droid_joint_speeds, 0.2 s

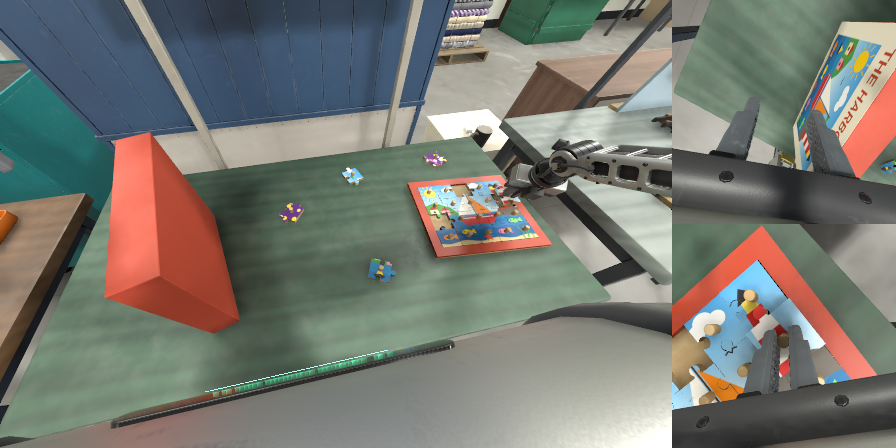R joints 64 76 -97 71 -101 36 35, 443 -599 52, 35 -21 -91, -51 -86 0, 10. L joints 111 72 -94 97 -82 106 48, 411 399 347, 0 0 -100, 38 -92 0, 44. Torso joints 483. Base. Head -11 56. Camera 110 -14 543, 55 -11 -83, -19 -98 0

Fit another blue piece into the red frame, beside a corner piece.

[-0.04, -0.05, -0.01, -0.06, 0.01, -0.05, 0.00, 1.00, 0.00, 0.00, 0.00, 0.00, 0.00, 0.00, 0.00, 0.60, 0.000, 0.000, 0.000, 0.00, 0.00, 0.00]
